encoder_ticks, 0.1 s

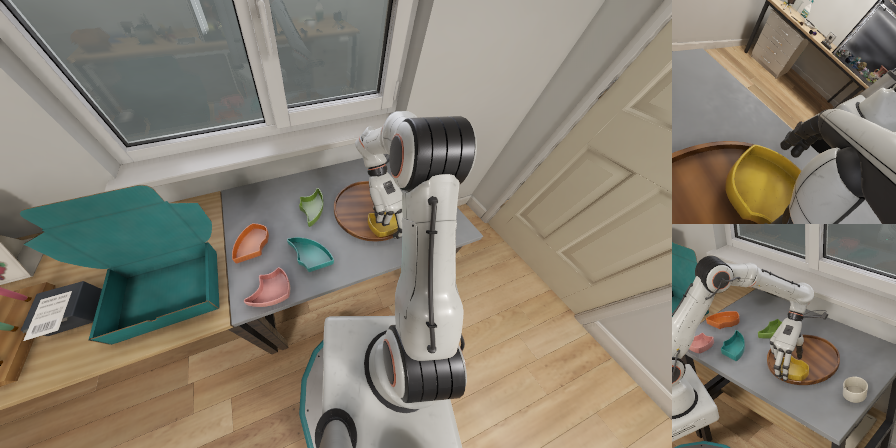R joints -4 35 92 -48 106 127, 540 -45 51, 0 0 -100, -88 -47 0, 123, tips 21 -6 177, 34 138 178, 8 138 178, -14 57 92, -30 56 83. Torso joints 449. Base. Camera 16 156 727, 60 -1 -80, -1 -100 0
2008,2447,3091,1497,3259,3488,123,21,-6,177,34,138,178,8,138,178,-14,57,92,-30,56,83,449,0,0,2048

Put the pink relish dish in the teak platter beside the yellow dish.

1994,2417,3103,1492,3286,3481,123,22,-6,177,34,138,178,8,137,178,-14,58,93,-30,56,84,449,0,0,2048
